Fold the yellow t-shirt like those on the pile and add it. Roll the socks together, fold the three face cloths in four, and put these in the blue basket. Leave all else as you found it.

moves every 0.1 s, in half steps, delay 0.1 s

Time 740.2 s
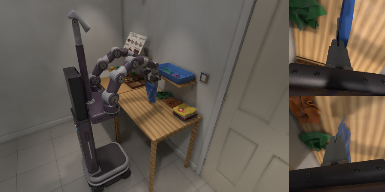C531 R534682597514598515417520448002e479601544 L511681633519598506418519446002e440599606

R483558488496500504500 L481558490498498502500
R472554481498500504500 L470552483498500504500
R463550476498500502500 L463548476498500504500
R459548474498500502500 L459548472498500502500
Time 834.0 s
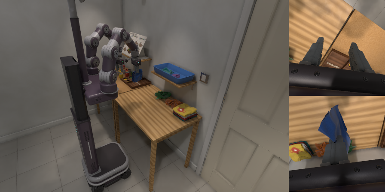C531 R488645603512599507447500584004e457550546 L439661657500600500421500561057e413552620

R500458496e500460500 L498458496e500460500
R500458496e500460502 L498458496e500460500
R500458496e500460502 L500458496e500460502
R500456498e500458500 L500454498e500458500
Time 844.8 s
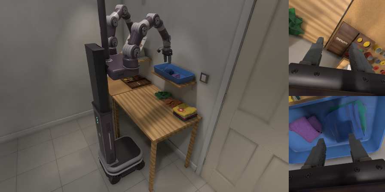C531 R561628627514599509447500585052e517530579 L476628685500600500420500560057e451517648

R491494495500492500500 L499496490500514500500
R485492491500486500500 L496494484500524500500
R481490490498480502500 L496492478500532500500
R477488490498478502500 L498492476500536500500
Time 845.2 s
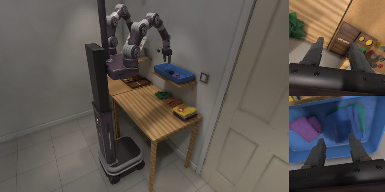C531 R560628626514599510442500581052e516528578 L476628683500600500427500568057e451517647

R475490490498478502500 L498492476500536500500
R475492492498478502500 L498492476500536500500
R473492495498478502503 L498494476500538500500
R474492497498478502500 L498494478500538500500
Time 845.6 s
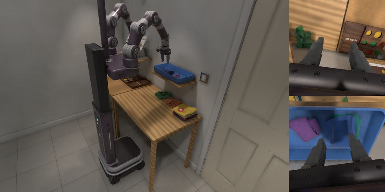C531 R555626625510599510429500570052e514526577 L475626679500600500448500585057e450515643

R471494495496478502500 L498494478500536498500
R471496495496478502500 L496494476500536498500
R472496497498478502500 L496492478500536500500
R470496497498478502500 L496494476500536500500
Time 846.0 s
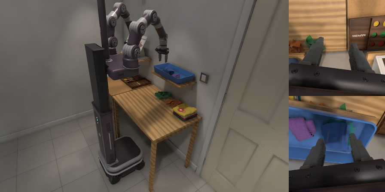C531 R549625624507599509418501557055e511524576 L475625674500600500474500597057e449513640

R470498497498476500500 L496494476500536500500
R470500497498472500500 L496494476500536500500
R468500499498466500500 L496494478500536498500
R466500501498464500500 L496494476498536498500
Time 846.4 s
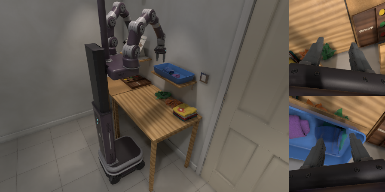C531 R542625624505599509409501541055e509522576 L474624670500600500502500600057e447512637

R466502503498464500500 L496494478498536500500
R464504506498464500500 L496494478500536500500
R462504506496464500503 L496494476500536498500
R460504506496462500500 L494494477500536498500
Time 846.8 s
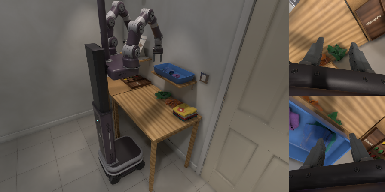C531 R535626626502600508401501514055e506522577 L474623665501600499529500596057e446510634

R461506508498462500500 L494496477498536498500
R459508508498464500500 L496496476498536498500
R459508510498464500500e493504507 L494494477500536500500e497490494
R457510512498464500500 L494494477500536500500e499490492
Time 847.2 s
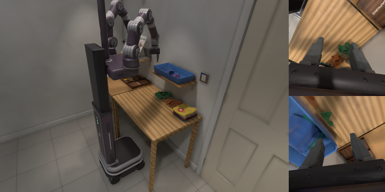C531 R527627628500600506401501485058e502522579 L473623661502600498555500584057e444509631

R457510512498464500500e491506509 L494496477498536498500e497490494
R455512513498464500500e491508507 L494496477498536498500e497490494
R457510514498466500500 L494494479500534498500
R465510510498474500500 L494496480500526498500
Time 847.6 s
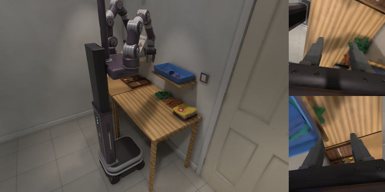C531 R517630631499600504409501458058e499524582 L472622656502600497576500565057e444507630

R477506506500482500500 L497498486500516500500
R488502501 L497498492500508500500
hold
R500498496500500500500
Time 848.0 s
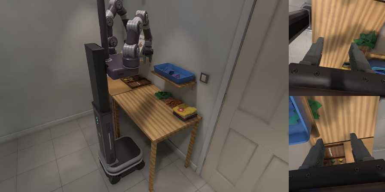C531 R512632633498600503416500446058e496526585 L471622654502600497584500554057e443506628

hold
B499500500
B492500500
B479500500
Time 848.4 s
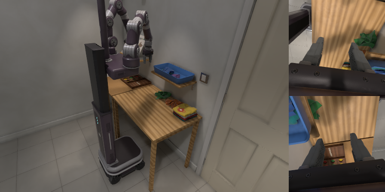C531 R512632633498600503416500446058e496526584 L471622654502600497584500554057e442506628

B465501500
B453501500
B445501500
B442502501
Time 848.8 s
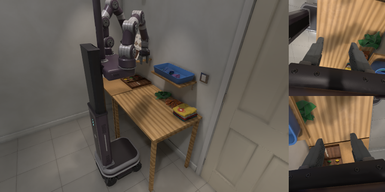C531 R501632626498600503416500446058e484525577 L460622647502600497584500554057e430506620

B443502501
B448501500
B456501500
B468501500
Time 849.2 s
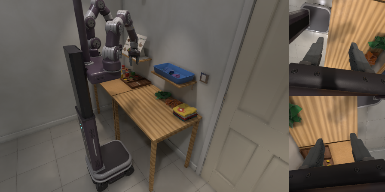C531 R478631613499600503416501446058e463526564 L437621633502600497584499554057e410506608

L508500501 B482500500
B495501500
B500505500
B501509500
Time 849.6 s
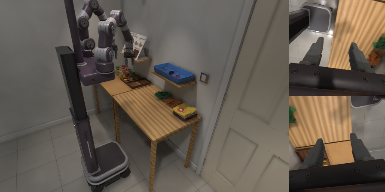C531 R470631608499600503416501446058e456526560 L429621628503600498584499554057e402506604

B501514500
B500520500
B499525500
B500529499
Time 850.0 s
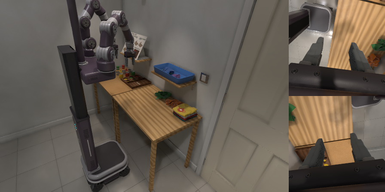C531 R469632613498600503416500446058e452525565 L428622634502600497584500554057e399506608

B500534499
B500538500
B501542500
B501546499
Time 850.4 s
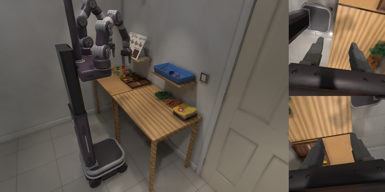C531 R460631625498600503416500446058e445526577 L419621646502600497584500554057e391506621

B500550499
B500553500
B500556500
B500559499
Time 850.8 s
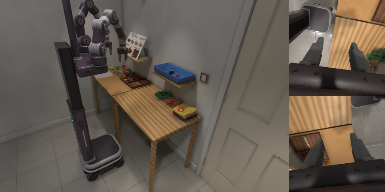C531 R449631643498600503416500446058e433525595 L408621664502600497584500554057e380506639

B500561499
B500564499
B500565499
B500566499
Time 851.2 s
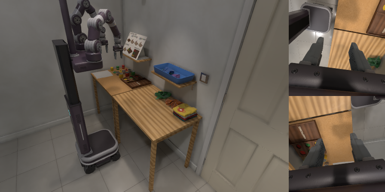C531 R435631666498600503416500446058e419526617 L394621686502600497584500554057e365506661

B500568500
B500569500
B501569499
B501568499
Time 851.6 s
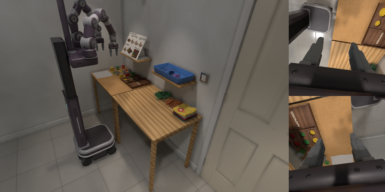C531 R419631691498600503416500446058e403526642 L378621711502600497584500554057e349506686

B500568499
B500568499
B500566499
B500564500
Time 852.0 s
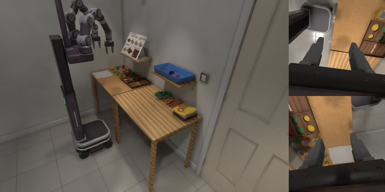C531 R403632716498600503416500446058e387526667 L362622737502600497585500553057e334506711

B500562500
B500560499
B500557499
B500555499
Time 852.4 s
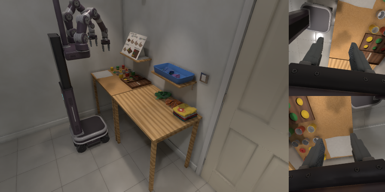C531 R388631739499600503415500447058e372526690 L347622760502600497585500553057e319506734

B500551500
B501548500
B501544499
B500540499
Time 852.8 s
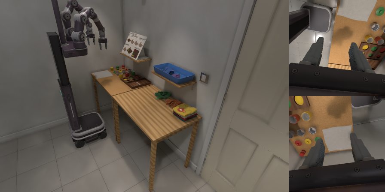C531 R376631758499600503415500447058e360526710 L335622779502600497585500553057e307506754

B500536500
B500531500
B500527500
B500522500
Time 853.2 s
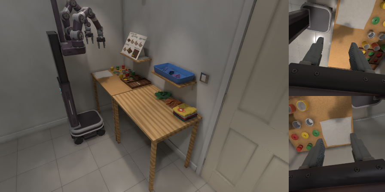C531 R368631772499600503415500447058e352525723 L327622793502600497585500553057e299506767

B500517499
B500512499
B500507500
hold
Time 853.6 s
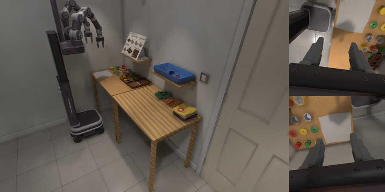C531 R364631779499600503415500447058e348525730 L323622800502600497585500553057e295506774

hold
hold
R498500498 L498500498
R498506500e500510500 L498508500e500508502
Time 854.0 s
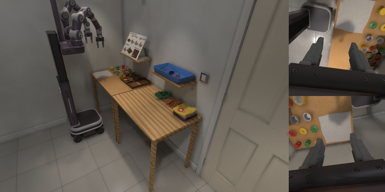C531 R364631779498600503415500447058e347525730 L323621799502600497585500553057e294506775

R498516498e500516500 L498516498e500518500
R500522498e500524500 L500522498e498524498
R500528496e500530500 L500528498e498530498
R500534496e500538500 L500534496e500538500
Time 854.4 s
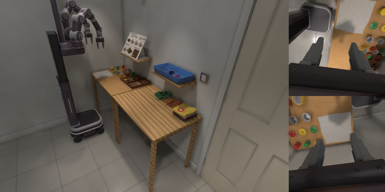C531 R364635779499600503415500447058e347529730 L323625800502600497585500553057e294510775

R500542496e500542500 L500540496e502540502
R500548498e500546504 L498548496e505544506
R500548498e500546504 L498550498e505546506
R498544498e500544502 L500546498e502544502
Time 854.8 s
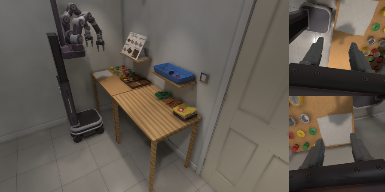C531 R364644779498600503415500447058e347538731 L323634800502600497585500553057e295519776

R498540496e500542500 L500538496e500542498
R500538496e500540500 L500536496e498540498
R500538496e500542500 L498538496e500540500
R500540498e500542500 L498540496e500542502
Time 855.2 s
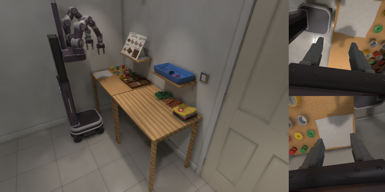C531 R364654779498600503415500447058e348547731 L323644800502600497585500553057e295528776

R500538498e500540500 L500538498e500540500
R498536498e500538498 L500536498e498540498
R498538496e500540500 L500538498e500542500
R500540496e500540500 L500540496e500542500
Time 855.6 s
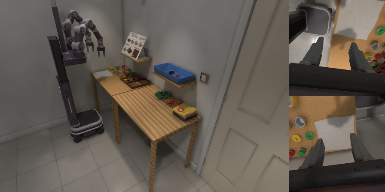C531 R364663779498600503415500447058e347556731 L323653800502600497585500553057e295537776

R500542498e500542500 L500540496e500542500
R500540498e500542500 L498540498e500542500
R500536498e500540498 L498538498e498540500
R500538498e500540500 L500540498e500540500
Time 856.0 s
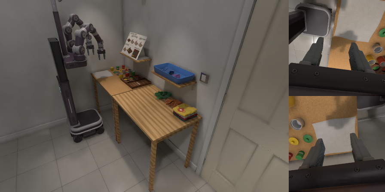C531 R364672779498600503415500447058e348566731 L323662800502600497585500553057e295546776

R498540496e500542500 L500540496e500542500
R498542496e500542500 L500540496e500542500
R500540498e500542500 L498538496e498540498
R500538498e500542500 L500538498e500540500
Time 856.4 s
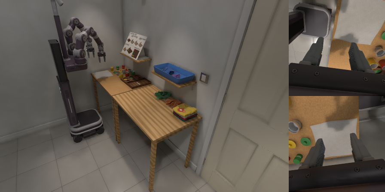C531 R364681779498600503415500447058e347575731 L323672800502600497585500553057e295555776

R500538498e500540498 L500538498e500540500
R500538496e500540500 L500538498e500542500
R500538496e500540500 L498540498e500540500
R498540498e500540500 L498540498e500540500
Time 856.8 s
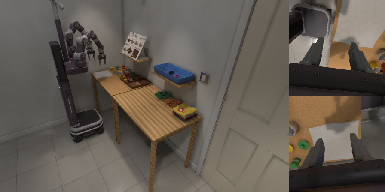C531 R364690779498600503415500447058e348584731 L323680800502600497585500553057e295564776

R498538498e500540500 L500538496e498540498
R500538498e500540500 L500538498e500540498
R500538498e500542500 L500538498e500540500
R500540498e500542500 L500540498e500540500
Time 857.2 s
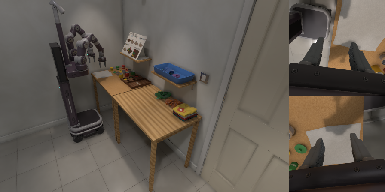C531 R364699779498600503415500447058e347592731 L323689800502600497585500553057e295573776

R500540498e500540500 L500540496e500542500
R500538496e500540500 L500538498e498540498
R498536496e500540498 L498534498e498538498
R498532498e498538498 L498532498e496536496
